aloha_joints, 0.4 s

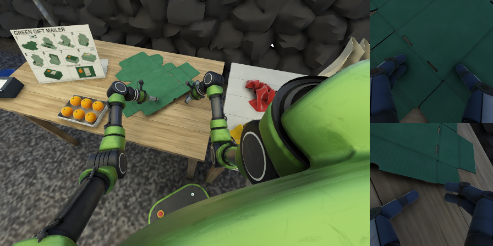R joints 24 12 98 35 -101 32, 622 -363 830, 70 -7 -71, 35 -83 43, 46, tips 0 -32 130, 12 31 130, -12 31 130. L joints -20 38 55 47 -80 56, 709 -115 823, 46 -32 -83, -61 -79 -3, 101, tips 0 59 145, 12 -58 146, -12 -60 146. Torso joints 556. Base. Head -29 60. Camera 89 -33 1545, 44 -24 -87, -48 -88 0
[-0.349, 0.670, 0.960, 0.826, -1.390, 0.975, 0.80, 0.000, 0.059, 0.145, 0.012, -0.058, 0.146, -0.012, -0.060, 0.146, 0.422, 0.207, 1.710, 0.616, -1.766, 0.551, 0.36, 0.000, -0.032, 0.130, 0.012, 0.031, 0.130, -0.012, 0.031, 0.130, 0.556, 0.000, 0.000, 0.000, -0.500, 1.052]

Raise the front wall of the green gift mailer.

[-0.342, 0.680, 0.910, 0.851, -1.380, 0.954, 0.68, 0.000, 0.058, 0.145, 0.012, -0.058, 0.146, -0.012, -0.054, 0.148, 0.357, 0.192, 1.751, 0.373, -1.823, 0.111, 0.36, 0.000, -0.032, 0.130, 0.012, 0.030, 0.130, -0.012, 0.030, 0.130, 0.555, 0.000, 0.000, 0.000, -0.500, 1.052]
